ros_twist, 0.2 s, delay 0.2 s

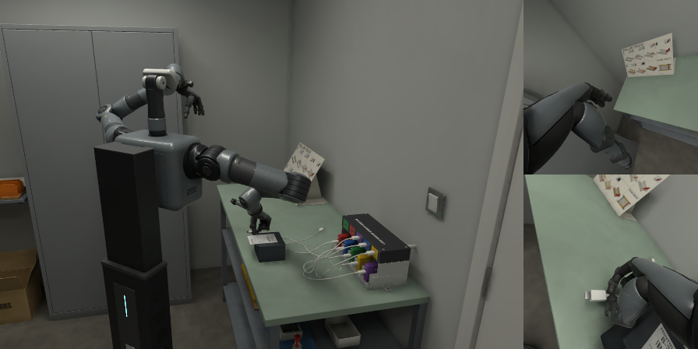R 394 -223 904, -7 7 -100, 98 -19 -8, 0, tips 17 38 107, 24 52 108, 6 44 68, -13 41 61. L 521 207 1385, 0 0 -100, -100 0 0, 96, tips 17 13 122, 29 -106 123, 6 -107 125, -18 -107 121. Base. Camera -961 -962 1668, 84 45 -30, 47 -88 1

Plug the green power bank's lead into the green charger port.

right_twist: {linear: {x: 0.048, y: -0.093, z: 0.044}, angular: {x: 0.03, y: -0.04, z: -0.73}}
right_gripper: {position: 0.000}
right_thumb: {thumb_x: 0.000, thumb_y: 0.006, thumb_z: -0.005}
right_index: {index_x: 0.000, index_y: -0.009, index_z: -0.004}
right_middle: {middle_x: 0.000, middle_y: 0.000, middle_z: 0.000}
right_ring: {ring_x: 0.000, ring_y: 0.005, ring_z: 0.001}
left_twist: {linear: {x: 0.000, y: 0.000, z: 0.000}, angular: {x: 0.00, y: 0.00, z: 0.00}}
left_gripper: {position: 0.096}
left_thumb: {thumb_x: 0.000, thumb_y: 0.000, thumb_z: 0.000}
left_index: {index_x: 0.000, index_y: 0.000, index_z: 0.000}
left_middle: {middle_x: 0.000, middle_y: 0.000, middle_z: 0.000}
left_ring: {ring_x: 0.000, ring_y: 0.000, ring_z: 0.000}
cmd_vel: {linear: {x: 0.000, y: 0.000}, angular: {z: 0.00}}
